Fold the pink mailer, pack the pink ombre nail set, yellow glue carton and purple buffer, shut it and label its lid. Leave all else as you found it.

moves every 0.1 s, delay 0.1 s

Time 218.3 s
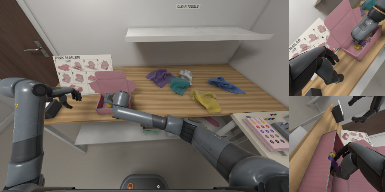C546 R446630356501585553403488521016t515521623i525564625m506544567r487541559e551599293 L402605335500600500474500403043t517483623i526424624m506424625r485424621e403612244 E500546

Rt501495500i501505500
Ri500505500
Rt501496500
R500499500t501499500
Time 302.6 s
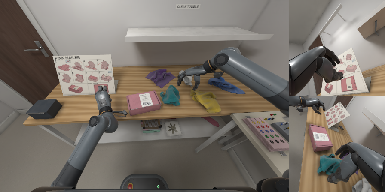C546 R563593359500600500418500557072t517502624i528591624m506591624r483591621e622560268 L442604355474544586529589464030t517477624i526430625m506430625r487460566e421622225 E500546

hold
hold
hold
hold
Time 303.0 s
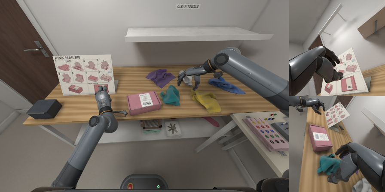C546 R563593360500600500418500557072t517502624i528591624m506591624r483591621e622560268 L442604355474544586529589464030t517477624i526430625m506430625r487460566e421622225 E500546

hold
hold
hold
hold
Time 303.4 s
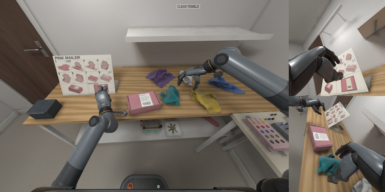C546 R563593360500600500418500557072t517502624i528591624m506591624r483591621e622560268 L442604355474544586529589464030t517477624i526430625m506430625r487460566e421622224 E500546

done
